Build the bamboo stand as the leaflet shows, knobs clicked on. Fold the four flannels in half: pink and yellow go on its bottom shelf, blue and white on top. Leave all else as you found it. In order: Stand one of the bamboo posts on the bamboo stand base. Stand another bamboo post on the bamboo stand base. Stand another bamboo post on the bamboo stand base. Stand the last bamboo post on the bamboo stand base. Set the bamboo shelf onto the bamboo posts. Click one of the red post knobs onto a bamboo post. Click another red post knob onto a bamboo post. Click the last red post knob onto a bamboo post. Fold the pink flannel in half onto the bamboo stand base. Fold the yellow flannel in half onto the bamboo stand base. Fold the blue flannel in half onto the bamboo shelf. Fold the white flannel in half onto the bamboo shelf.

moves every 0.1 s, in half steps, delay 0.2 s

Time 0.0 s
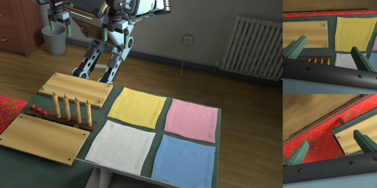C540 R396690593500600500587500451110e334648639 L475673545500600499587500450110e532639593

hold
B502502502
B509509507
B517517514
B524524519
B528529523
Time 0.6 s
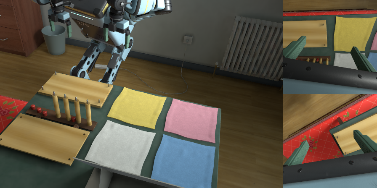C540 R399690588500600499588500452110e337648632 L479672541500600499588499452110e535639590

B530531525
B529530524
B525526521
B519520516
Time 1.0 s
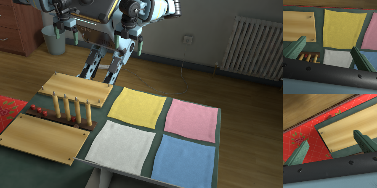C540 R412690568500600500591500459110e347648608 L495673527500600499591500459110e547639581

B512512510
hold
hold
B500500501
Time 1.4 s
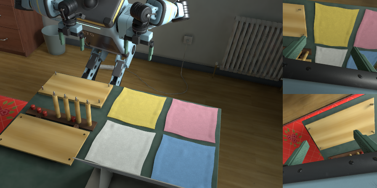C540 R419690559500600500593500462110e352648596 L503673520500600499592500462110e554639576

B502502502
B503503502
B503504502
B504504503
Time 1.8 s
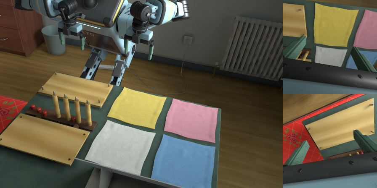C540 R419690558500600499593500462110e352648596 L504673520500600499592500462110e554639576

B505504504
B505505504
B505505504
B506506505
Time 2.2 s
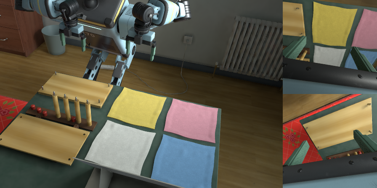C540 R421690556500600499593500463110e354648592 L506673518500600499593500463110e556639575

B506506505
B506507505
B507507505
B507507506
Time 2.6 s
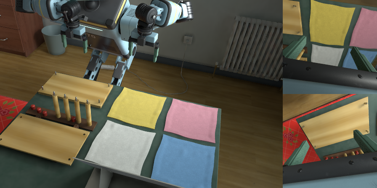C540 R425690551500600499594500465110e357648588 L510673516500600499593500465110e559639573

B507507506
B508507506
B508507506
B508508507
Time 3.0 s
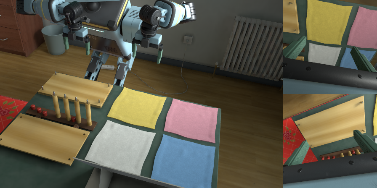C540 R428690547500600499594500466110e360648582 L514673513500600499594500466110e562639571

B507508507
B507508506
B507507506
B507507506
